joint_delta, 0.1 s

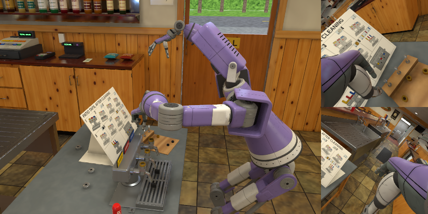R joints 17 116 36 74 119 -70 -6, 523 -453 424, 12 7 -99, 98 12 12, 96, tips 15 -12 123, 21 106 124, 4 106 125, -13 107 122. L joints 127 28 -99 99 69 -52 43, 561 -26 129, 0 -1 -100, -78 62 -1, 13, tips 15 -27 124, 16 -67 126, 6 -43 74, -10 -40 66. Torso joints 356. Base. Camera 283 1213 789, 12 -91 -40, -99 -14 0

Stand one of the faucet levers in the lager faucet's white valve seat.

Rt500500500i500500500r500500500 L491459482460485512522498t500498500i500502500m500500500r500500500 B500500500
